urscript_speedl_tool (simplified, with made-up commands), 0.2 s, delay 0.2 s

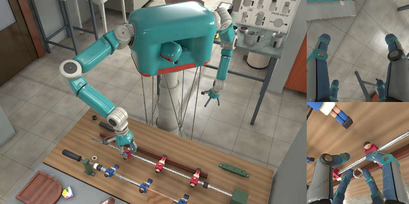R -134 1095 782, 15 98 -10, 36 4 93, 37, tips 0 -30 123, 30 0 123, 0 21 124, -21 0 124. L 405 1445 1489, -10 94 32, -80 -27 54, 126, tips 0 73 123, 73 0 123, 0 -73 123, -73 0 123. Base. Camera 2032, -1 70 71, 100 1 0

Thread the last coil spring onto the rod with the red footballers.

right: speedl(in_tool([0.222, -0.031, -0.038, -0.27, -0.30, 0.61]), a=5)
right: rq_move(210)
right: set_thumb([0.000, 0.000, 0.000])
right: set_index([0.000, 0.000, 0.000])
right: set_middle([0.000, 0.000, 0.000])
right: set_ring([0.000, 0.000, 0.000])
left: speedl(in_tool([0.000, 0.000, 0.000, 0.00, 0.00, 0.00]), a=5)
left: rq_move(0)
left: set_thumb([0.000, 0.000, 0.000])
left: set_index([0.000, 0.000, 0.000])
left: set_middle([0.000, 0.000, 0.000])
left: set_ring([0.000, 0.000, 0.000])
set_base([-0.002, 0.000, 0.00])
